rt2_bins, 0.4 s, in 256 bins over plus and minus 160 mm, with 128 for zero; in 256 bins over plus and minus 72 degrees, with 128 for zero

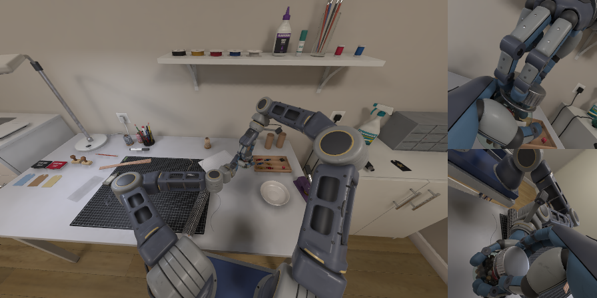R 660 25 238, -2 3 -100, -80 60 3, 38, tips 13 13 104, 20 65 105, 4 64 105, -8 36 48. L 669 -3 195, 35 -92 -15, -94 -34 -6, 19, tips 12 -20 102, 17 -55 103, 4 -48 103, -11 -54 100. Camera 145 18 697, 74 16 -65, 21 -98 0

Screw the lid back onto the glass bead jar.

0 128 128 128 125 130 45 181 128 128 128 128 128 128 128 128 128 128 128 128 128 128 128 128 128 128 243 129 128 129 128 128 128 128 128 128 128 128 128
